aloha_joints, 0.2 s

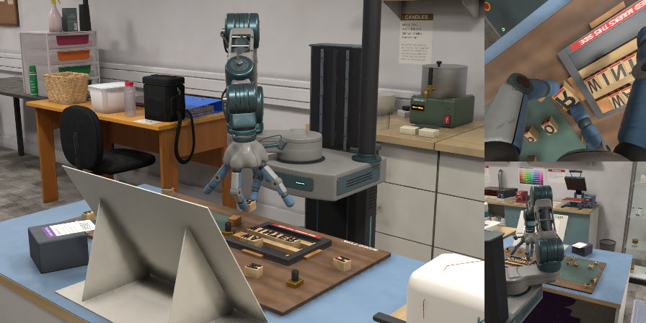R joints 51 -91 24 104 -5 55 32, 434 129 96, -8 0 -100, 97 23 -8, 29, tips 0 -24 157, 116 0 144, 0 24 158, -120 0 142. Torso joints 570. Base. Camera 1594 1189 585, -71 -66 -24, -68 73 -1
[0.886, -1.597, 0.426, 1.812, -0.088, 0.964, 0.551, 0.18, 0.000, -0.024, 0.157, 0.116, 0.000, 0.144, 0.000, 0.024, 0.158, -0.120, 0.000, 0.142, 0.570, 0.000, 0.000, 0.000]

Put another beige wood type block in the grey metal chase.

[0.734, -1.459, 0.565, 1.596, -0.150, 1.049, 0.723, 0.09, 0.000, -0.022, 0.157, 0.116, 0.000, 0.144, 0.000, 0.020, 0.156, -0.121, 0.000, 0.141, 0.571, 0.000, 0.000, 0.000]
